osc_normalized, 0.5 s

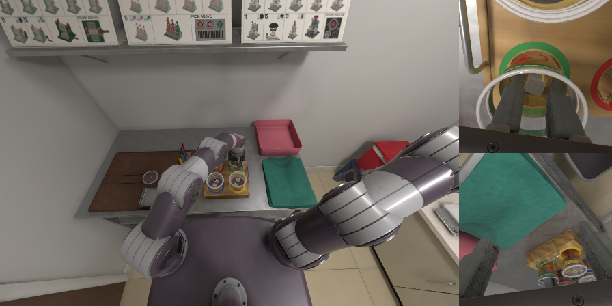R 262 -471 307, 19 31 -93, -85 53 1, 94. L 521 -66 119, 2 -1 -100, 10 99 0, 27. Base. Camera 16 -6 930, 59 -2 -81, -4 -100 0

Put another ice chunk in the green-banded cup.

[0.000, 0.000, 0.000, 0.000, 0.000, 0.000, -1.00, -0.005, 0.011, 0.204, 0.000, 0.000, 0.000, 0.42, 0.000, 0.000, 0.000]
